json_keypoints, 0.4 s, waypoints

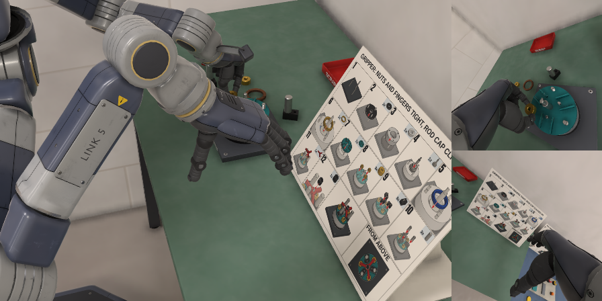R 375 -380 327, 0 0 -100, 100 0 0, 96, tips 15 -12 123, 21 106 124, 4 106 125, -13 107 122, -28 104 102. L 513 119 95, 0 0 -100, -72 -69 0, 11, tips 15 -28 124, 16 -63 125, 7 -45 63, -10 -42 56, -22 -42 51. Base. Camera 199 -973 865, 20 74 -64, 96 -28 -2
{"right": {"points": [375.4, -380.5, 446.7, 317.2, -380.4, 326.8, 433.2, -380.4, 326.6], "thumb": [15.0, -12.1, 123.1], "index": [21.1, 105.7, 124.2], "middle": [4.0, 106.3, 125.3], "ring": [-12.5, 106.7, 121.6], "little": [-28.1, 104.4, 102.2]}, "left": {"points": [512.6, 119.2, 215.4, 501.5, 107.8, 95.5, 524.0, 129.4, 95.4], "thumb": [15.4, -27.8, 123.7], "index": [15.7, -63.1, 125.1], "middle": [6.6, -44.9, 63.2], "ring": [-10.0, -42.3, 55.8], "little": [-22.0, -42.1, 50.6]}, "base": [0.0, 0.0, 0.000]}

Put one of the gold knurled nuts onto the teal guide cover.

{"right": {"thumb": [14.9, -12.0, 123.1]}, "left": {"points": [513.1, 119.5, 202.2, 505.1, 112.7, 82.2, 520.6, 125.4, 82.1], "thumb": [16.3, -38.3, 121.0], "index": [17.1, -52.0, 122.3], "middle": [6.5, -44.5, 63.1], "ring": [-10.5, -41.9, 56.6], "little": [-21.7, -42.1, 50.5]}}
